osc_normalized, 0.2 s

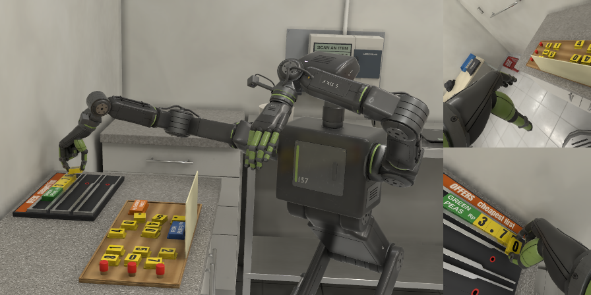R 369 -725 58, -5 13 -99, 47 -87 -14, 19, tips 15 24 124, 15 69 125, 7 45 63, -10 42 56, -22 42 51. L 426 -9 238, 0 0 -100, -100 0 0, 96, tips 15 12 123, 21 -106 124, 4 -106 125, -13 -107 122, -28 -104 102. Base. Camera 1713 714 671, -81 -53 -27, -55 83 3

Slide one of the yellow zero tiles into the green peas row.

[-0.098, -0.158, -0.027, 0.009, 0.003, -0.005, 0.93, 0.000, 0.000, 0.000, 0.000, 0.000, 0.000, 0.000, 0.000, 0.000, 0.000, 0.000, 0.000, 0.000, 0.000, 0.000, 0.000, 0.000, 0.000, 0.000, 0.000, 0.000, -1.00, 0.000, 0.000, 0.000, 0.000, 0.000, 0.000, 0.000, 0.000, 0.000, 0.000, 0.000, 0.000, 0.000, 0.000, 0.000, 0.000, 0.000, 0.000]
